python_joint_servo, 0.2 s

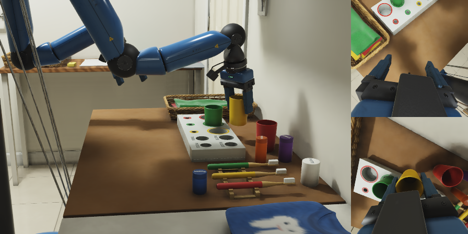R joints 27 20 88 7 -98 -32, 546 -425 107, 21 3 -98, 11 -99 -1, 59. L joints -28 -3 121 27 -94 -45, 377 -58 156, 8 -57 -82, -99 -15 1, 94. Torso joints 707. Base. Camera -384 -1379 447, 56 78 -27, 81 -58 0
right.servo_j([0.475, 0.348, 1.537, 0.122, -1.707, -0.552])
right.gripper.move(0.059)
left.servo_j([-0.488, -0.059, 2.104, 0.480, -1.644, -0.793])
left.gripper.move(0.094)
torso.move(0.707)
base.move(0.000, 0.000, 0.000)

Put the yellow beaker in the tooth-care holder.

right.servo_j([0.504, 0.292, 1.622, 0.144, -1.752, -0.668])
right.gripper.move(0.055)
left.servo_j([-0.489, -0.060, 2.104, 0.479, -1.643, -0.792])
base.move(0.000, 0.000, 0.001)
